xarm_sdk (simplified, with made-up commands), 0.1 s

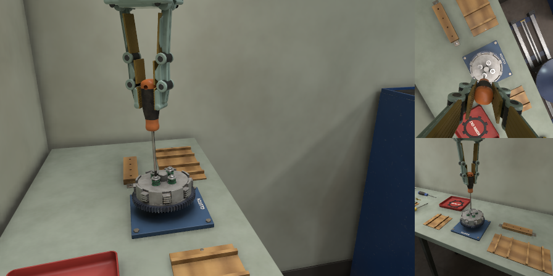R 802 8 269, 0 0 -100, -100 -9 0, 31. Base. Camera 429 524 395, 41 -85 -32, -90 -44 0
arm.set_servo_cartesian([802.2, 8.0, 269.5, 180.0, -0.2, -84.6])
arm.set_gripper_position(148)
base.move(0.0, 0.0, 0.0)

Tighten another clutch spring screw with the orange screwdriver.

arm.set_servo_cartesian([801.8, 7.4, 267.5, 180.2, -0.1, -105.0])
arm.set_gripper_position(103)
